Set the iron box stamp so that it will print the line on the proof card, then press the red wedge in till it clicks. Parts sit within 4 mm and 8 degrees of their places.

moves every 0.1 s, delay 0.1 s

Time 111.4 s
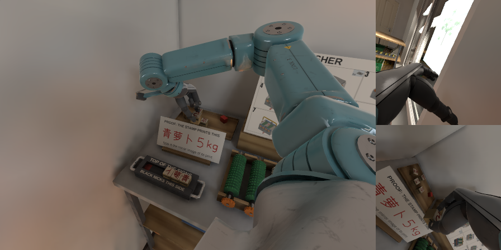C541 R502592365541590482542499591014t515526625i516565626m507545562e543530349 L397616217419535546554516583096t515512623i521394624m504394625e488607155 E450541

R455512457e443482494
R457518460e444494492
R459525463e449508491
R466535469e456517491
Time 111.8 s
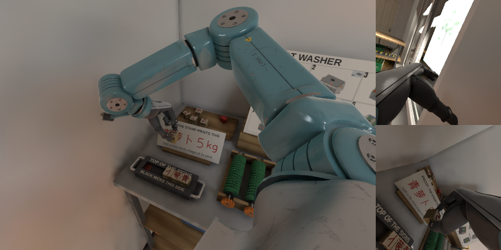C541 R484599348541589482542499591014t515526625i516565626m507545562e519527346 L397616217419535546554516583096t515512623i521394624m504394625e488607155 E450541

R474541476e464521491
R484540485t504521494
R492536492
R497529497
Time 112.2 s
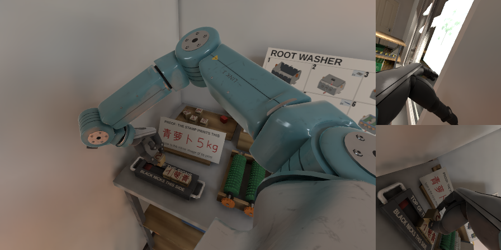C541 R476615340541589481543499591014t516526625i516565626m507545562e507537343 L397616217419535546554516583096t515512623i521394624m504394625e488607155 E450541

R499520500
R500510501
R500503500
hold
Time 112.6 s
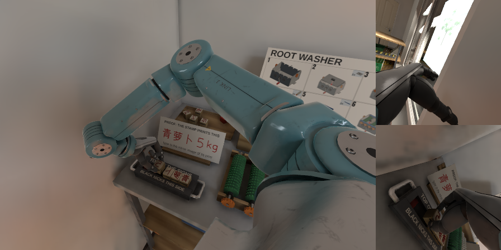C541 R476621340541589481543500590014t517526625i516565626m507545562e506540342 L397616217419535546554516583096t515512623i521394624m504394625e488607155 E450541

R500500500
hold
R502501499
R504502498500499500500
R503504499
R502505500t501521494
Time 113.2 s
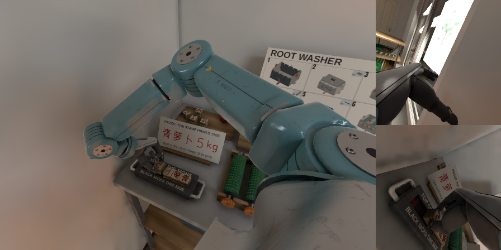C541 R477621340541589482542500591014t517526625i516565626m507545562e506540343 L397616217419535546554516583096t515512623i521394624m504394625e488607155 E450541

R500506500
R500506500
R500506500
R501505500
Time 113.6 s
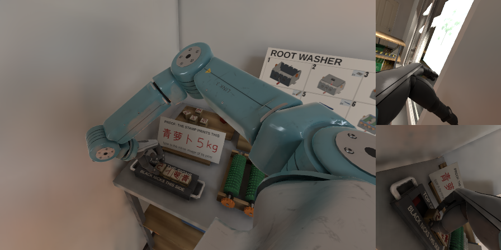C541 R477624340541589482542500591014t516526625i516565626m507545562e506542343 L397616217419535546554516583096t515512623i521394624m504394625e488607155 E450541

R502504499
R502503499
hold
hold
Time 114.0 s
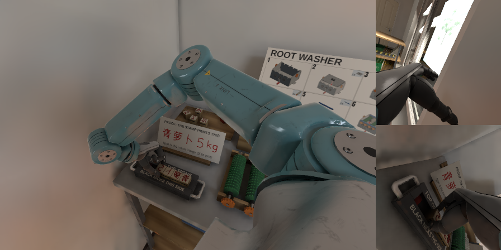C541 R477625340541589482542500591014t516527625i516566626m507545562e506543343 L397616217419535546554516583096t515512623i521394624m504394625e488607155 E450541

Rt502519495i502482494
R501501500t501508498i501492498
Rt500499500i500501500
R500500500
R500499500t500499500i500502500
